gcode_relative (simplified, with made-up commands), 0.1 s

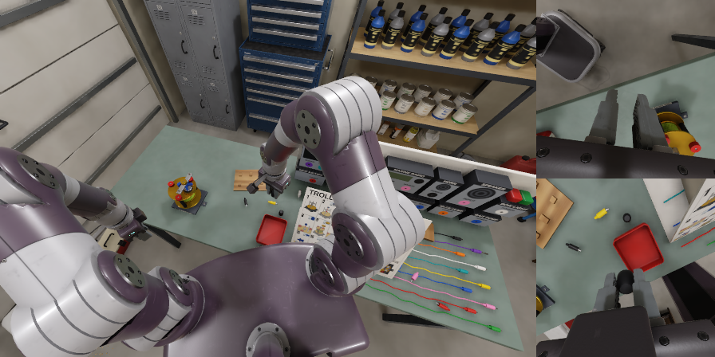R 347 -111 267, 0 -2 -100, -76 -65 1, 21. L 304 340 241, 0 1 -100, 87 50 1, 22. Base. Camera 10 -14 901, 53 -12 -84, -22 -98 0

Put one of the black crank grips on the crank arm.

T1 G91 G1 X13.6 Y24.8 Z-3.0 A0.0 B0.1 C-0.3 S0.0
